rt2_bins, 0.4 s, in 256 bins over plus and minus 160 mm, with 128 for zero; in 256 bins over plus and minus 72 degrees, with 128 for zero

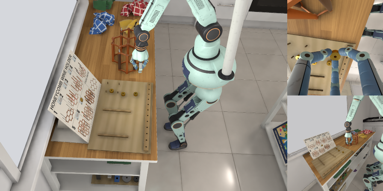R 361 41 117, 0 1 -100, -84 54 0, 20, tips 0 -17 146, 16 9 146, -16 9 146. Base. Camera 570 1184 1189, -14 -65 -75, -99 15 6

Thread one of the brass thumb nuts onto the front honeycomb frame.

0 133 78 175 128 127 121 245 128 128 128 127 128 127 129 128 127 128 128 128
